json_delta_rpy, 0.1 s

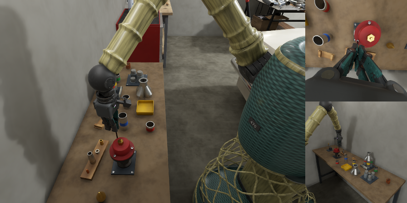R 745 -133 200, 2 -2 -100, 48 88 -1, 4. Camera 688 374 735, -17 -75 -64, -98 22 0

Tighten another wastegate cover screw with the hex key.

{"arm": {"position": {"x": 0.4, "y": 0.5, "z": 2.9}, "rotation": {"roll": -0.3, "pitch": 0.1, "yaw": 0.8}, "grip": 0.00}}
